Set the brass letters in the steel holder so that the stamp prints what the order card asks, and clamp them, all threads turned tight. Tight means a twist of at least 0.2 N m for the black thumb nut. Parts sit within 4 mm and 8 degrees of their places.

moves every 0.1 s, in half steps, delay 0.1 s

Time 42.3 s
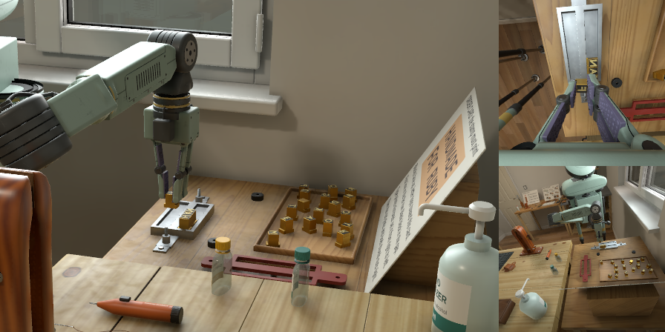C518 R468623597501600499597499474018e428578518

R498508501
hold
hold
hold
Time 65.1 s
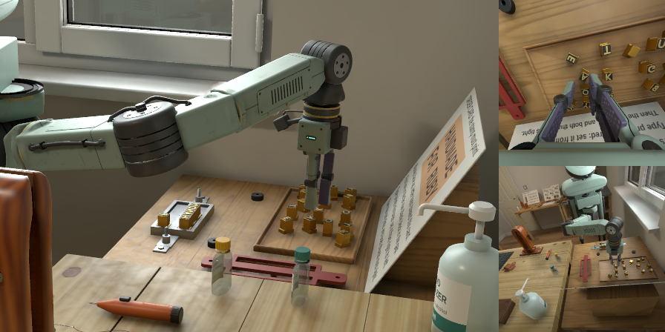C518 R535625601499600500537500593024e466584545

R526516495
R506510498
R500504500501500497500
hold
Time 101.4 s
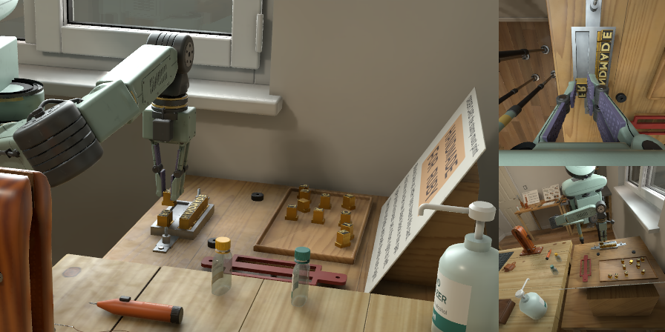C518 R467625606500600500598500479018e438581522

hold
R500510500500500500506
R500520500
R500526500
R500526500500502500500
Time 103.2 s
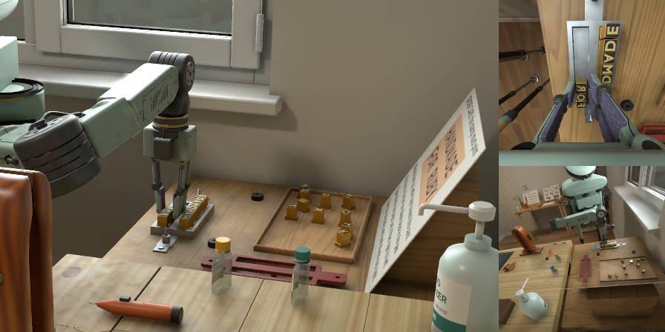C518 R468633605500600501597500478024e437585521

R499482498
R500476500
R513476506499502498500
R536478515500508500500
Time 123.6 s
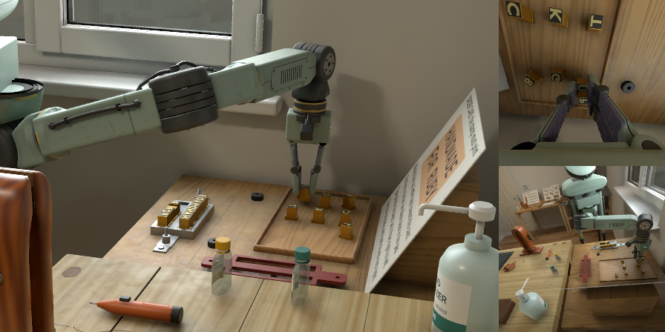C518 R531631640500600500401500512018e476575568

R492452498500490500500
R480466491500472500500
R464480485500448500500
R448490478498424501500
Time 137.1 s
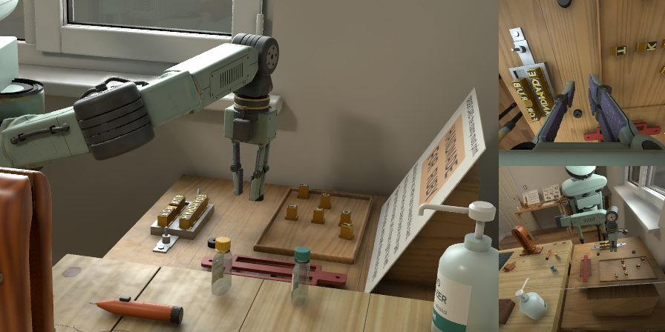C518 R506624610499600500592501462024e454575536

R626500462499516498500
R626502462501516497500
R627504461501518497500
R612508467499516498500
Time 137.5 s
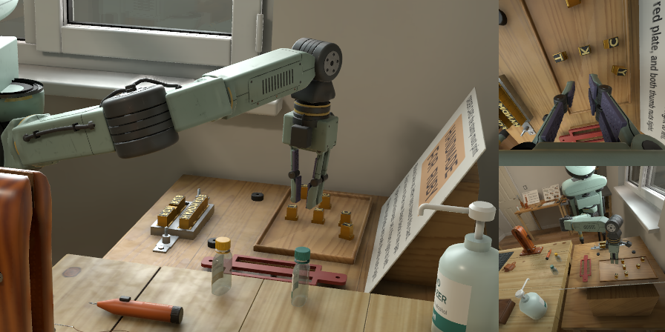C518 R532625602499600501587501451024e463577544

R588514474498512497500
R556516483498508497500
R525516494
R507512500
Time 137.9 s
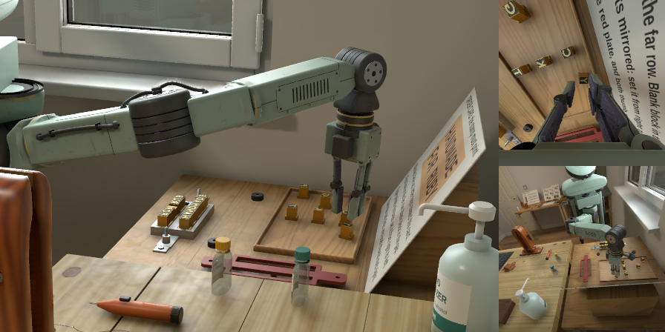C518 R548627597499600500583501444024e470580553

hold
hold
hold
R501508502
R501518502
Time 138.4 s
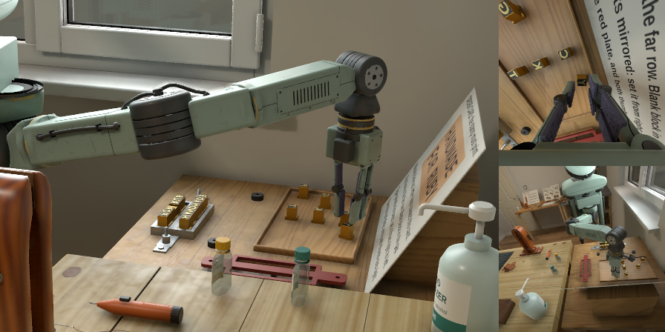C518 R548628597500600500583500444024e471581553

R501524502
R501524502
R500518500
R500510500
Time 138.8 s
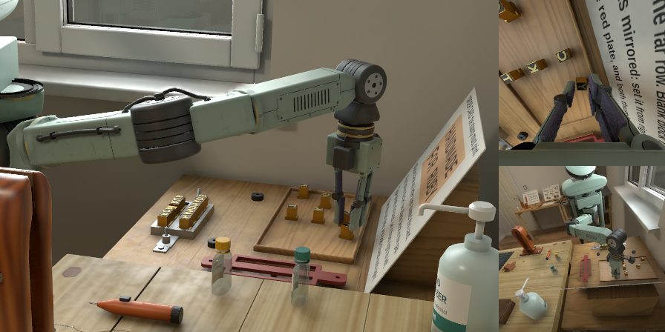C518 R548632597500600500583500444024e471583552

R500504500
R500502500500500500491
R500502500
hold
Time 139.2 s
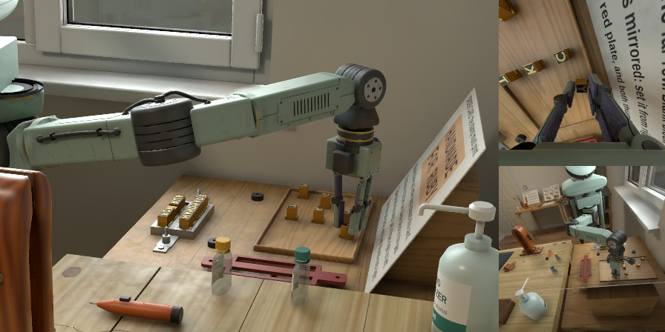C518 R548634597500600500583500444024e471583552

hold
R500498500
R500486500
R500468500500500500496
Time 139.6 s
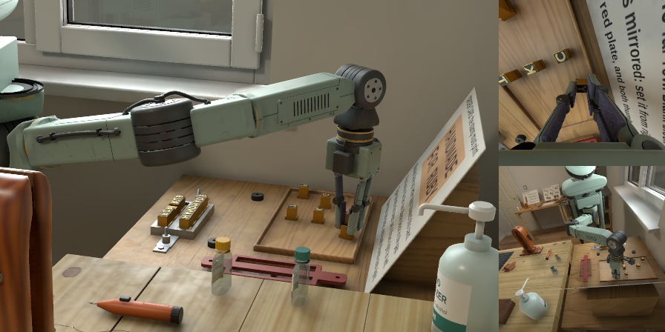C518 R548634597500600500583500444018e471583552

R500452500
R495448503
R475458509500496500500
R448472519500492500500
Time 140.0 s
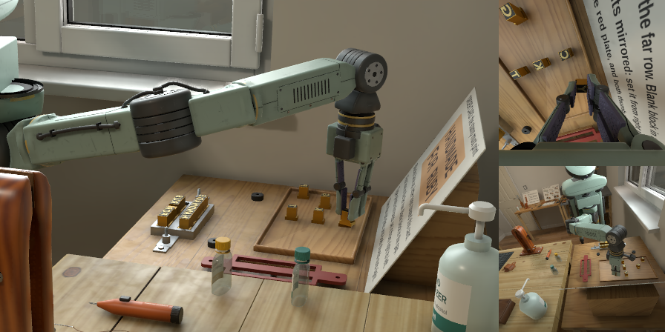C518 R548626597500600500583500444018e471580553

R415484531500488500500
R392488538501484502500
R377492545501482502500
R373494546501482502500
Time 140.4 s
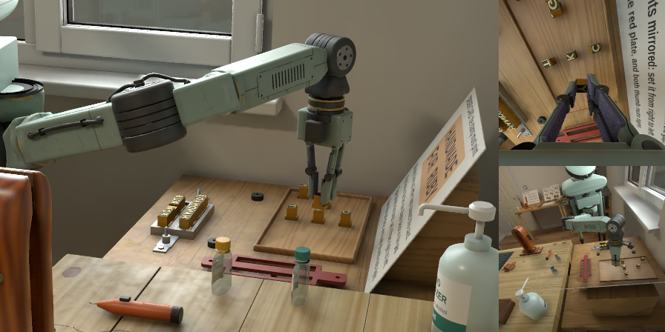C518 R533622603501600500587499451018e464576546

R375498546501484502500
R377498545499484503500
R379500544499482503500
R375500546501482502500
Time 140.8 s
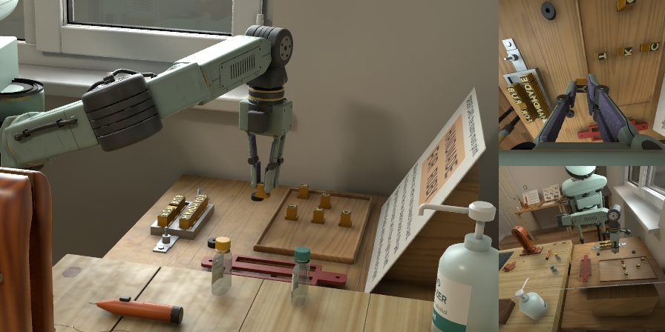C518 R507621612501600500592499462018e456573539

R377502545502482503500
R379506544500484504500
R402510536499486503500
R429514526501490502500
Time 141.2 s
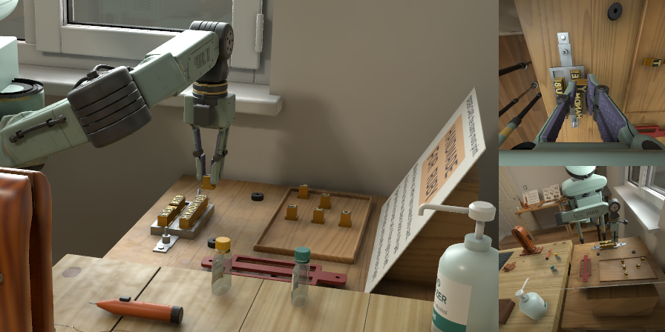C518 R482621622501600499596499474018e453570537

R459516514
R485514507
R499508503
hold
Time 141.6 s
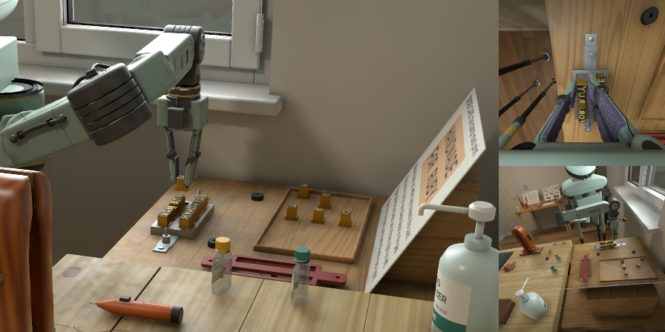C518 R472624625500600500598499478018e453570537

R500500500
hold
R500502500
R500510500500498500500
R500520500
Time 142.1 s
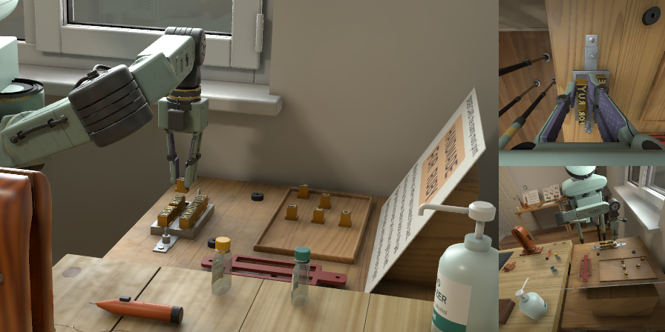C518 R472625625500600500598500478018e453570537

R500526500500498500500
R500526500
R500522500
R499518498
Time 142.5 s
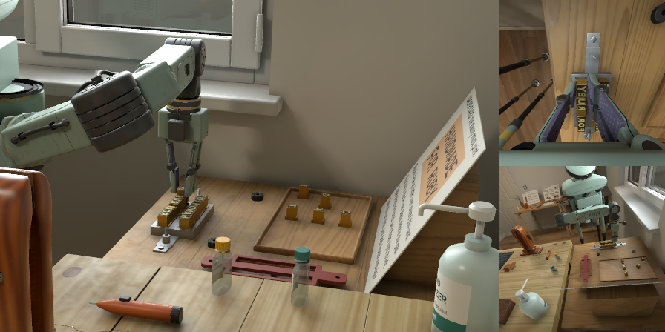C518 R472630625500600500598500479018e454572537

R499514498
R500508500
hold
hold
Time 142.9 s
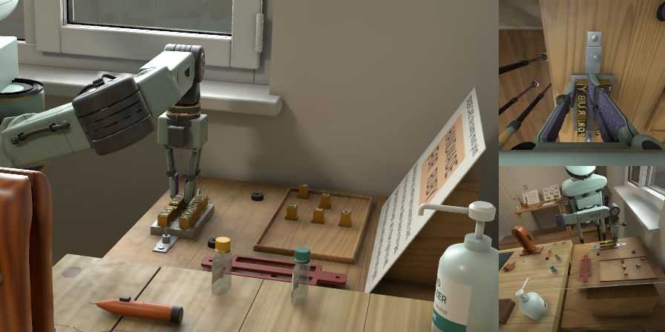C518 R472633625500600500598500479018e454573537

hold
R500502500500500500510
R500502500500500500506
hold
hold
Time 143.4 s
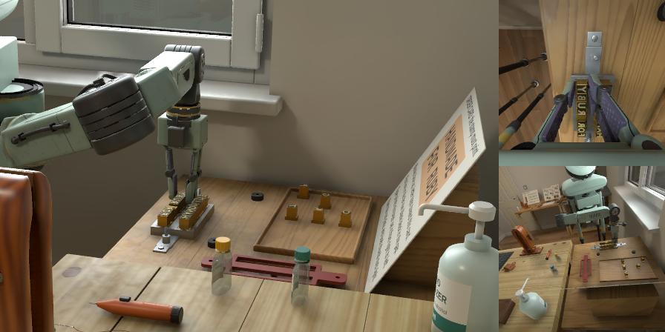C518 R472633625500600500598500479024e454573537

R500494500
R500488500
R502480499
R500474500
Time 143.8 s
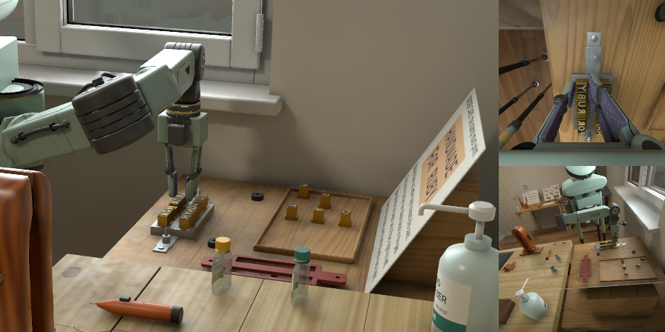C518 R472631625500600500598500479024e454573537

R507470488500508500540
R522470467500522500540
R540472436500540500540
R556480410500558500540
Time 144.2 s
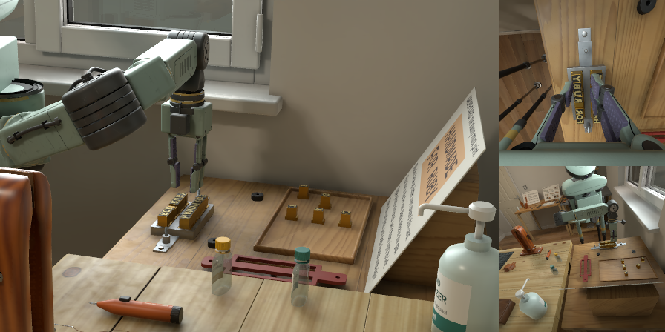C518 R475625621500600500595500469034e451571535

R565488394500570500540
R569494389500572500540
R569496389500572500536
R568498390498572501500e461500480
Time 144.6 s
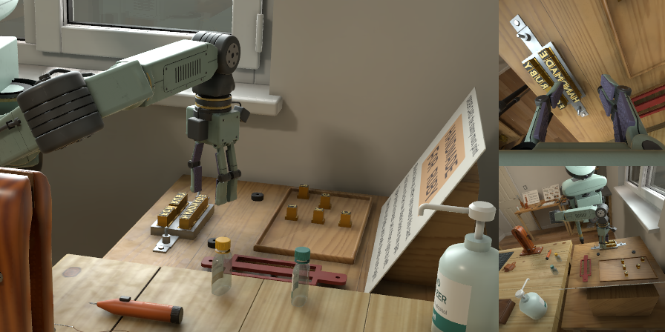C518 R488623599500600501570501428068e438570526

R569500389497574499500
R569504389499572498500
R572506385499574498500e490516488
R569508389499572498500e505530490
